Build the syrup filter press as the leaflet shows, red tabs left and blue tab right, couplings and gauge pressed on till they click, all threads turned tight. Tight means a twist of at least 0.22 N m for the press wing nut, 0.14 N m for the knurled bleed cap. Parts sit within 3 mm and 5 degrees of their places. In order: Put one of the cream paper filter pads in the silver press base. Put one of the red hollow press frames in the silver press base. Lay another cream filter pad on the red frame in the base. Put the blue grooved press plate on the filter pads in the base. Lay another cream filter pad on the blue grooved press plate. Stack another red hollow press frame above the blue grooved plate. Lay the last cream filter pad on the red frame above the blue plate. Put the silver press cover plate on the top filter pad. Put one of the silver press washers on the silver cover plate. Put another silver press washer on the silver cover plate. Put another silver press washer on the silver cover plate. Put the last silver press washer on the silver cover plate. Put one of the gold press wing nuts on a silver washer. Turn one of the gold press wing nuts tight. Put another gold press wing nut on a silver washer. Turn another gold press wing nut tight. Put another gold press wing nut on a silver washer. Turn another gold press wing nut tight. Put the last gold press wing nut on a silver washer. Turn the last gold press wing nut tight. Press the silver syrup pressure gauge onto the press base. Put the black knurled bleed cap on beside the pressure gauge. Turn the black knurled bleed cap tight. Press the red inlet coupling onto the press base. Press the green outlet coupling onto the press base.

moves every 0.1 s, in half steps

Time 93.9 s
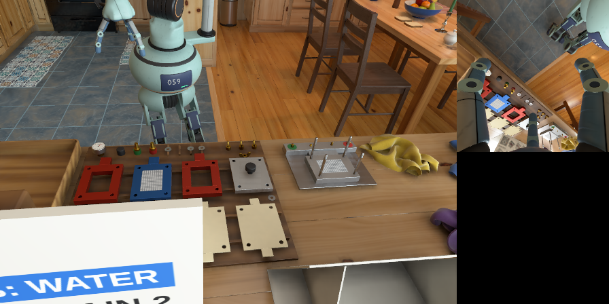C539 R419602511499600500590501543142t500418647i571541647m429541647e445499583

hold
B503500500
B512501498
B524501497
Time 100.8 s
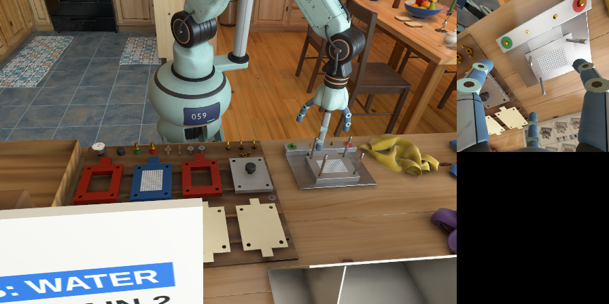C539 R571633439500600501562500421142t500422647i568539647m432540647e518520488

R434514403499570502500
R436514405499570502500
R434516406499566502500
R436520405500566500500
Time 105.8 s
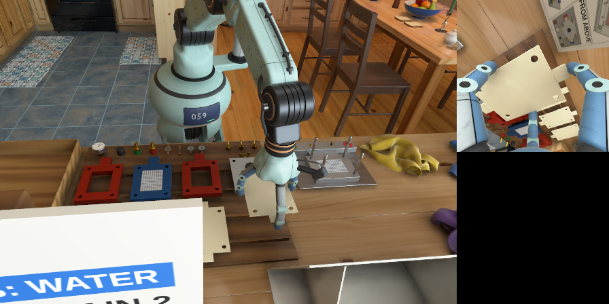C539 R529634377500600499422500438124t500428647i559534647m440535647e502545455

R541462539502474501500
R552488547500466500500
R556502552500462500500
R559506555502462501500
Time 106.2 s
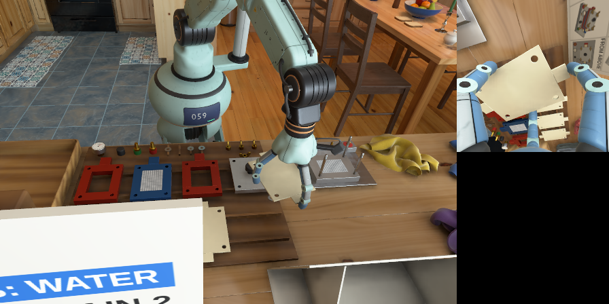C539 R540631387500600499441499420124t500428647i559534647m440535647e506538461

R558506554501464498500
R558506554501462498500
R556504555500462500500
R556504552500462500500
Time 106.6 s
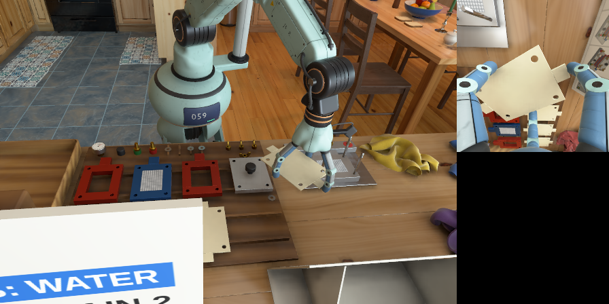C539 R553632399500600499466499406124t500428647i559534647m440535647e512534467

R556504552501462498500
R556506555503462500500
R558506554500462500500
R558506554500464500500
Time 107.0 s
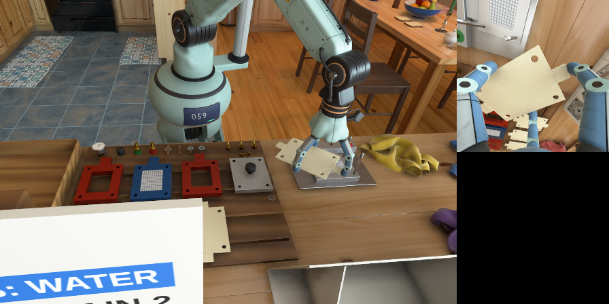C539 R565634411500600500495500400124t500428647i559534647m440535647e517532472

R558504554501464498500
R558504554501462498500
R556506552500462500500
R556506555500462500500
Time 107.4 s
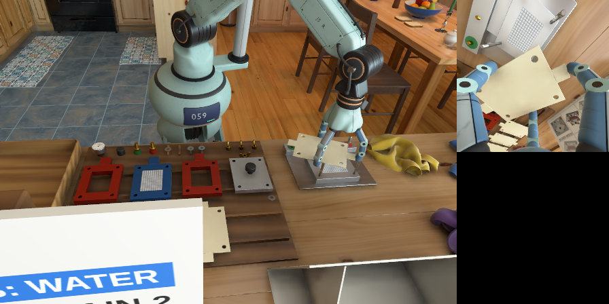C539 R578635423500600500523500403124t500428647i559534647m440535647e523532477

R556506555501462498500
R558506554501462498500
R556506552500462500500
R554508551500464500500
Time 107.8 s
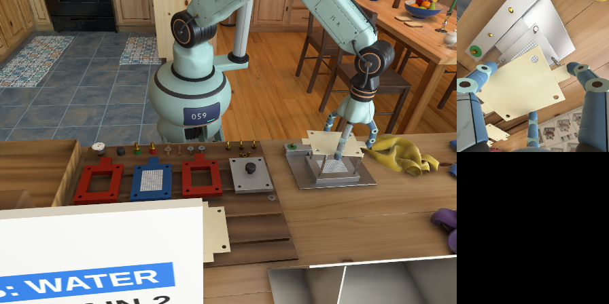C539 R590636434500600500550500413124t500428647i559534647m440535647e529533481

R544512541501472498500
R529518528501480498500
R515518513500490500500
hold
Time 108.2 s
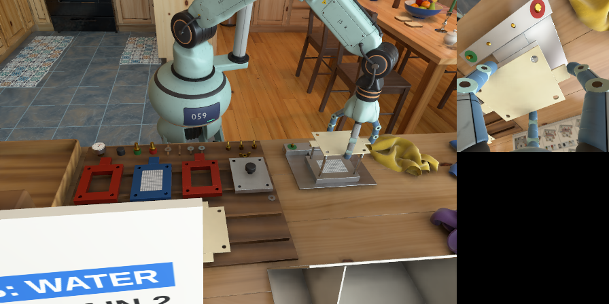C539 R596640440500600500561500421124t500428647i559534647m440535647e533535484

hold
hold
hold
R500506500
R500512500i497498500
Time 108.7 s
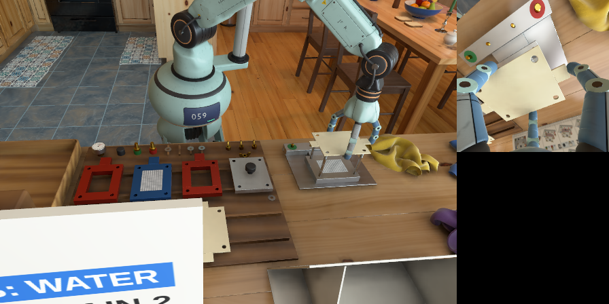C539 R596640440500600500561500420124t500428647i559534647m440535647e534536483

R500512500
R500510500
R500512500
R500512500
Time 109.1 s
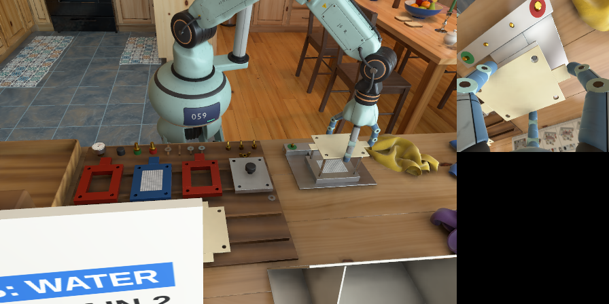C539 R596643440500600500561500420124t500428647i559534647m440535647e534537483

R500508500
hold
hold
hold
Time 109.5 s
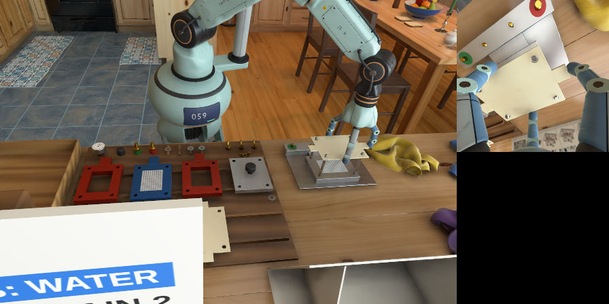C539 R596644440500600500561500420124t500428647i559534647m440535647e535537483

R500514500
R500530500
R500540500
R500542500
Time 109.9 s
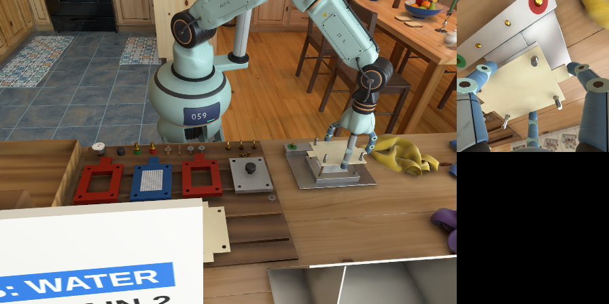C539 R596650440500600500561500420124t500428647i559534647m440535647e536540482

R499544502
R500542500
R500540500
R500538500
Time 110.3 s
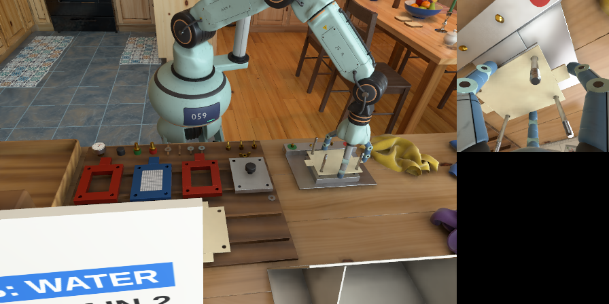C539 R596659440500600500561500420124t500428647i559534647m440535647e538545480

R500530500
R500520500
R500510500
hold
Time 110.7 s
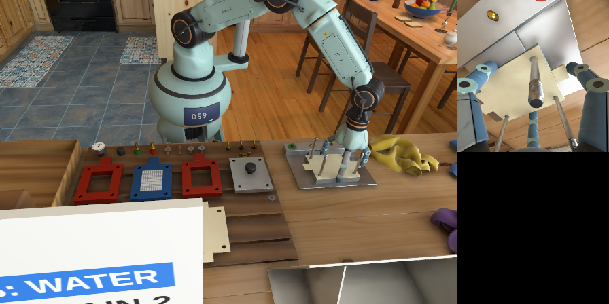C539 R596663440500600500561500420123t500428646i558534647m441535647e540548479

Ri498499500m503495500
hold
Rt500503501m502496501
Rt500501500i499500500m501499500
Rt500499500i501501500m499501500
Rt500497500i503502500m497502500
Rt500495500i505503500m495503500
Rt500493500i508504500m493503500
hold
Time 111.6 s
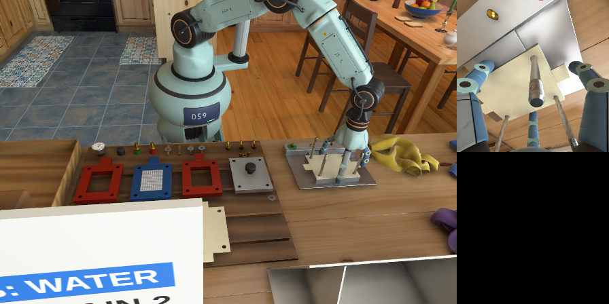C539 R596663440500600500561500420136t500422646i564537647m435538646e539548479

hold
Ri501501500
hold
R500496500t500501500
R500476500
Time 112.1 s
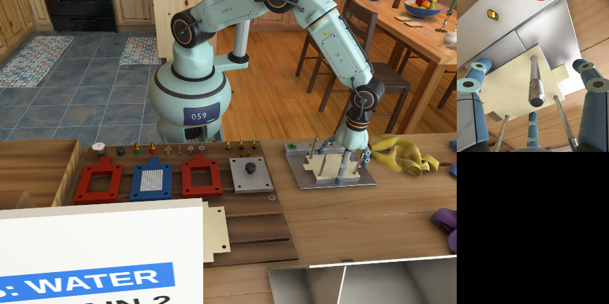C539 R596663440500600500561500420142t500419646i568539646m432539646e539547479

R500450500t500502500
R500418500t500502500
R497396500
R483402500500502500500
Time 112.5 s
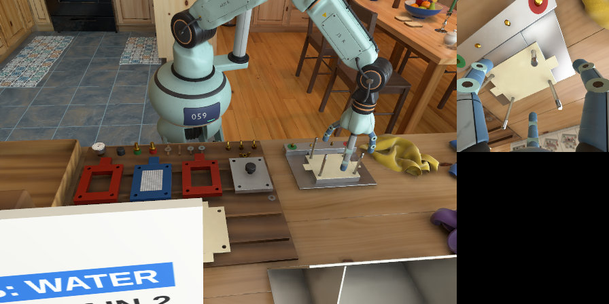C539 R596646440500600500561500420141t500422646i568539646m432539646e535538482

R461426499500504500500
R426458496500510500500
R397484495502514501500
R383496495502516501500
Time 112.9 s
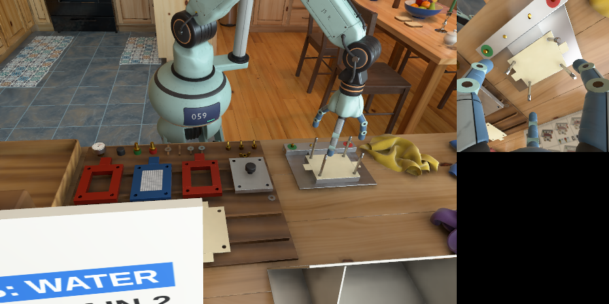C539 R581636439501600500555499417141t500422646i568539646m432539646e524526485

R377500496500518503500
R377504496500518503500
R377508496502518501500
R377514496500518500500
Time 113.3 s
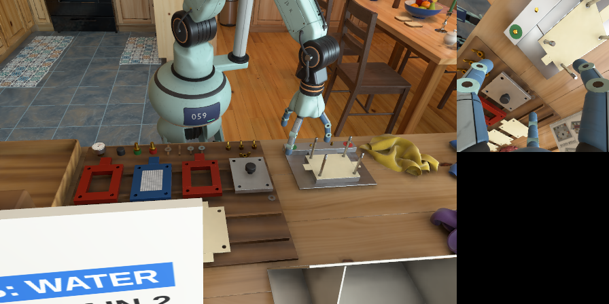C539 R554636438501600500543500410141t500422646i568539646m432539646e510516487

R379520494499516502500
R379524494500516503500
R383526495500516503500
R380528495499518502500
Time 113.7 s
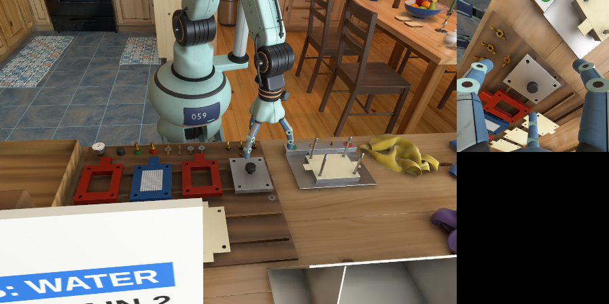C539 R528642437501600500532500405141t500422646i568539646m432539646e499513486

R379528494499518502500
R380526495500516503500
R383528495500516503500
R393526495499516502500
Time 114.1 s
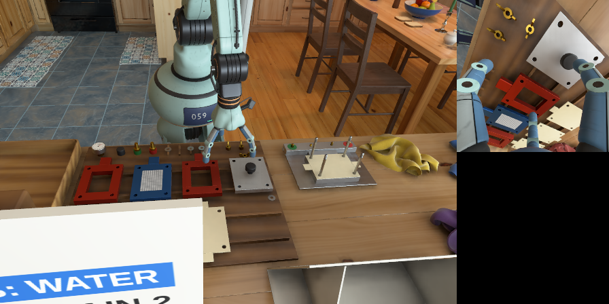C539 R501648437501600500519500402141t500422646i568539646m432539646e490512483

R407522495499512502500
R432516498500508503500
R454510499500506503500
R478504499
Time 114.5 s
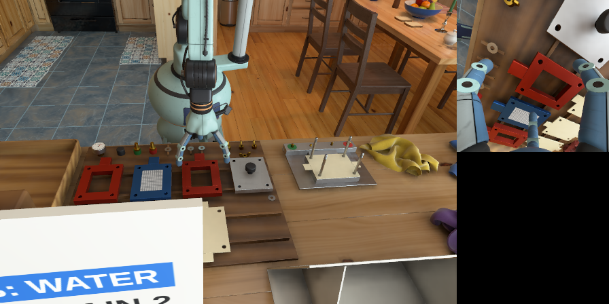C539 R485651436500600500512500401141t500422646i568539646m432539646e484513480

R494502498500502500500
hold
hold
R500518500
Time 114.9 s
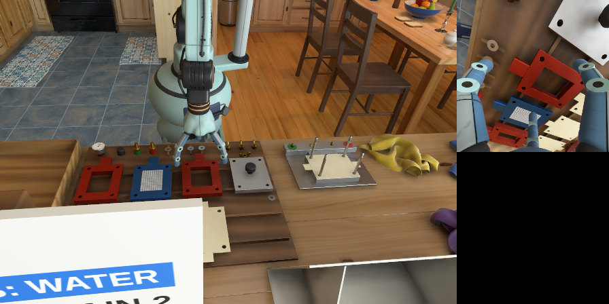C539 R485651436500600500511500401141t500422646i568539646m432539646e483513479

R502536501
R502544501
R501542498
R500536500
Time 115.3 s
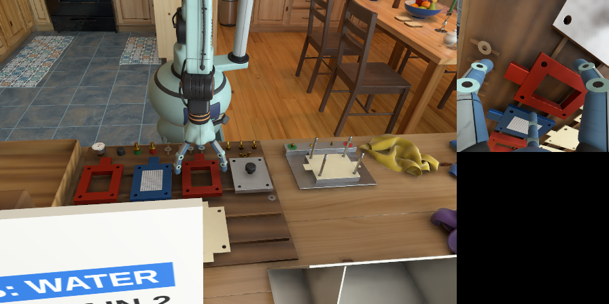C539 R485660436500600500511500401141t500422646i568539646m432539646e484519473

R499528502
R500514500
hold
hold
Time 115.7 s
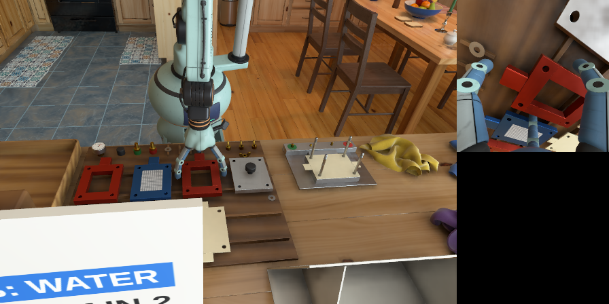C539 R485664436500600500511500401141t500422646i568539646m432539646e484521470

hold
Rt500512500i489494500m511494500
hold
Rt500510500i490494500m510494500
Rt500506500i501501500m499501500
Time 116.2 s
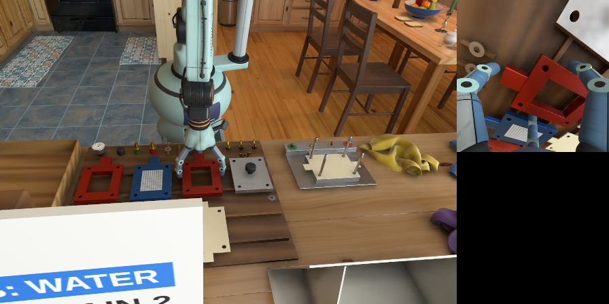C539 R485664436500600500511500401122t500433646i561534646m439534646e484521470

Rt500505500
Rt500505500
Rt500496501i492496502m508496502
Rt500505502i478488502m522487502
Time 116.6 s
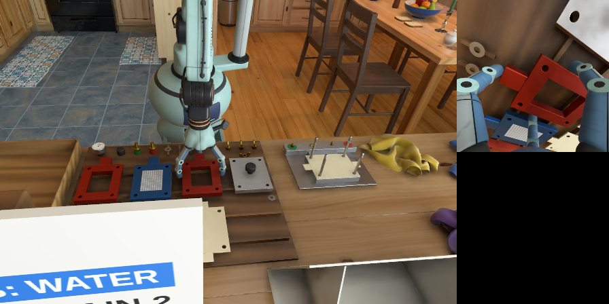C539 R485664436500600500511500401121t500438647i562535647m438536646e484521470

Rt500518501i463479499m537479499
Rt500528498i455476494m545476494
Rt500526498
hold
Rm545479494
hold
Ri455479494
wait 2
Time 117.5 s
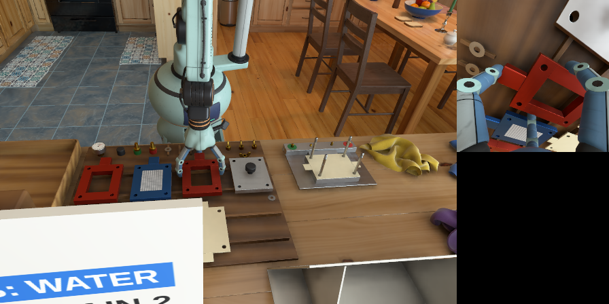C539 R485664436500600500511500401114t500440648i560531647m440531647e484521470

R500480500
R502454501
R509430501499504502500
R522416501499510502500
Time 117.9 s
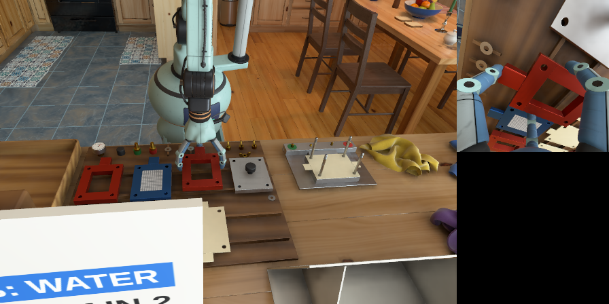C539 R486655436500600500510500401114t500439648i560531647m440531647e484516477

R550430502500520500500
R578454502500528500500
R592470502500534500500i455480494m545480494
R595474504498536499500
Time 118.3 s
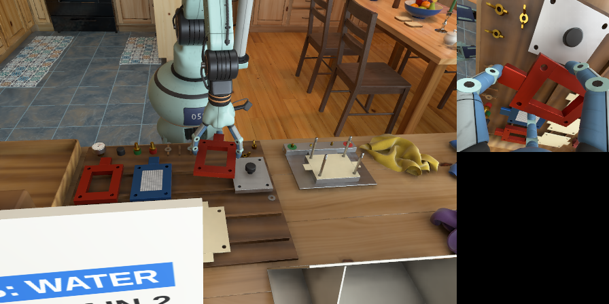C539 R500644437499600501490501400114t500439648i560531647m440531647e489511485

R595474504498536499500
R593474505498536499500
R595476504500536497500
R595476504500536497500i454481494m546481494
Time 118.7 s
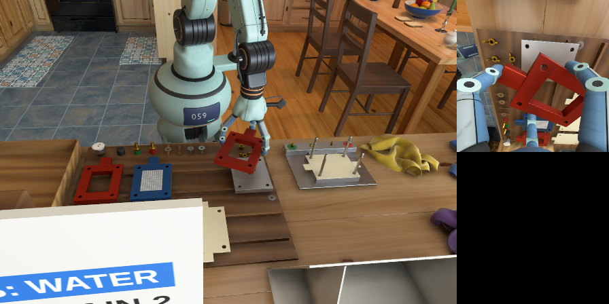C539 R521639438500600500463500407114t500440648i560531647m440531647e496510488

R595478504500536500500
R595480504500536500500
R595488504498536499500
R593492505498536499500
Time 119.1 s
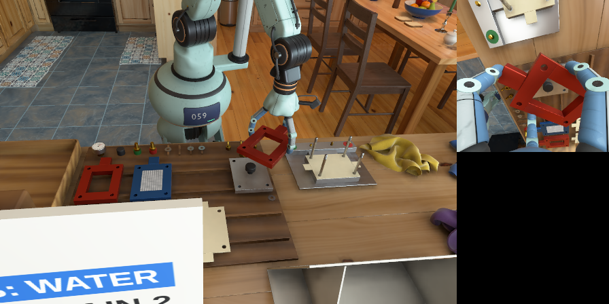C539 R542635438500600500439500421114t500440648i560531647m440531647e504513488

R593494505498536499500
R595496504498536499500
R593498505500536500500
R593498505500536500500
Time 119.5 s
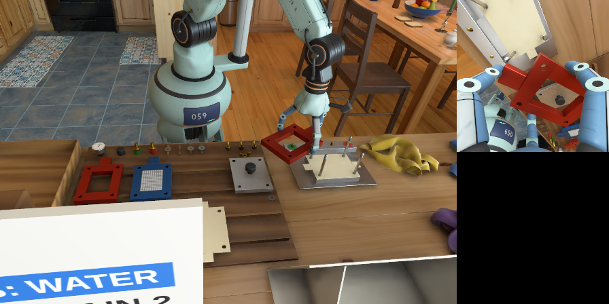C539 R563635439500600500420500440114t500440648i560531647m440531647e514518487

R595498504498536499500i453482494
R593498505498536499500
R593498505500536500500
R593498505500536500500
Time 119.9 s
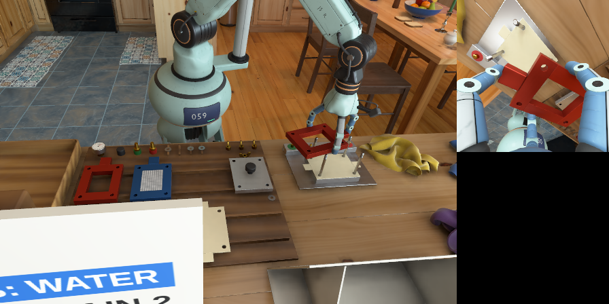C539 R583635440500600500406500465114t500440648i559532647m440531647e525526485

R588500504500532500500
R574502504500528500500
R552508503497520500500
R529514501497510500500
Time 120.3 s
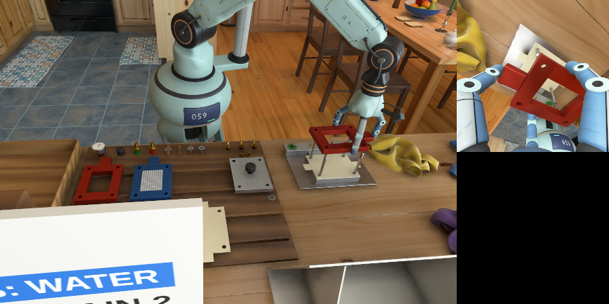C539 R600637441500600500401500486114t500440648i559532647m440531647e535536485

R510510500500504500500
Rt500521499i452482494m548483494
hold
hold
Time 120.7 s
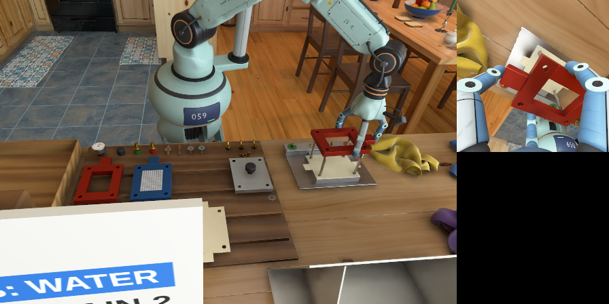C539 R601638441500600500401500488112t500442648i559531647m440531647e536538484

R500496500499500502500
hold
R502500501
R504502501t500519499i452483494m549484494
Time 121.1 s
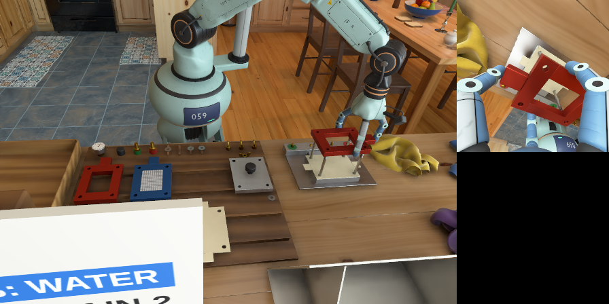C539 R601638441500600500401500488112t500442648i559531647m440531647e536538484

R504504501
R502506501
R500508500
R500510500
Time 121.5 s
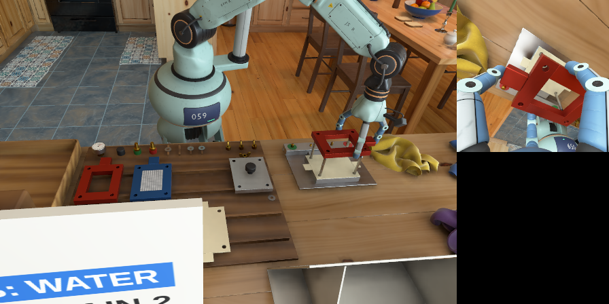C539 R602640441500600500401500488112t500442648i559531647m440531647e537539484

R500510500
Rt500518499i453484494m548485494
hold
hold
hold
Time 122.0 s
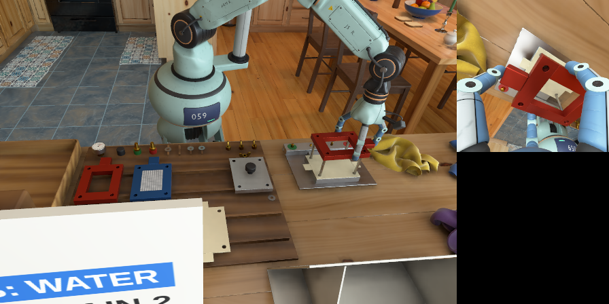C539 R602642441500600500401500488112t500442648i559531647m440531647e537540484

R499510502
R499526502
R500534500
R498536499
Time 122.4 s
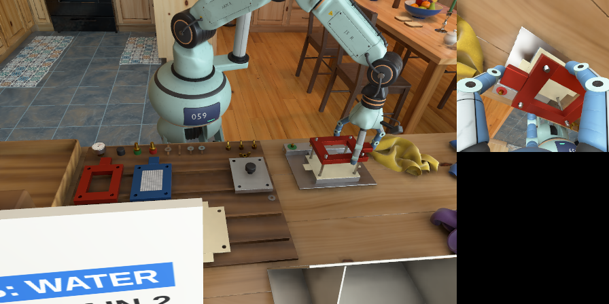C539 R602647441500600500401500488112t500442648i559531647m440531647e538542483

R500540500t500517499i452485494m549486494
R500538500
R500536500
R500534500t500516499
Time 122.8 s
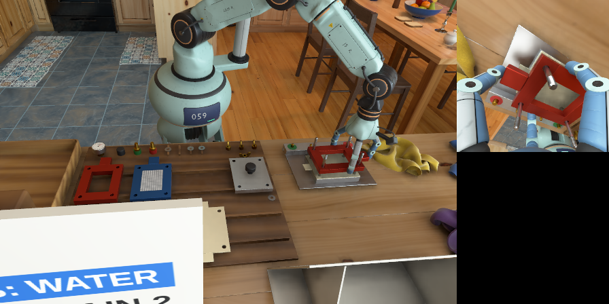C539 R602656441500600500401500487112t500443648i559532647m440531647e541547481

R499526502
R499516502
hold
R500500500t500515499i451486494m549486494
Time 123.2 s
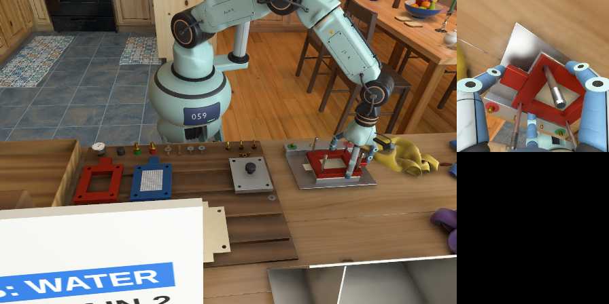C539 R602660441500600500401500487112t500442648i560531647m441532647e542549481

hold
hold
R499502502t500511500i464484498m538485498
Rt500504500i487496501m513496501
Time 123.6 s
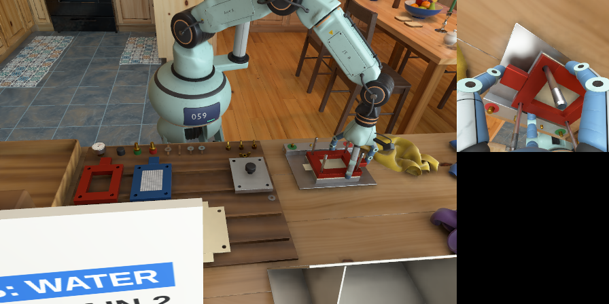C539 R602660441500600499401499488113t500442648i560531647m440531647e542549481

Rt500499500i501501500m499501500
Rt500497500i502502500m497502500
Rt500495500i503503500m496503500
R498500499t500481499i510508500m489508500
Rt500483499i510509500m493507500
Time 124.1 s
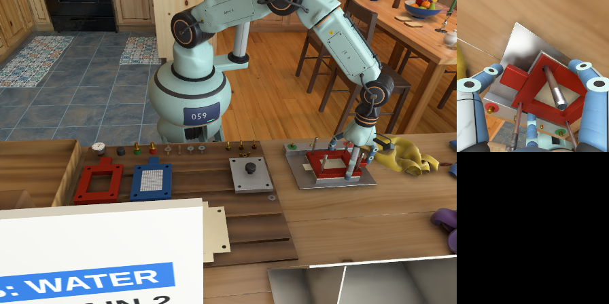C539 R602660441500600500401500487128t500434648i566535647m434536647e542549481

Ri503504500m498504500
hold
hold
R500496500t500499500i499500500
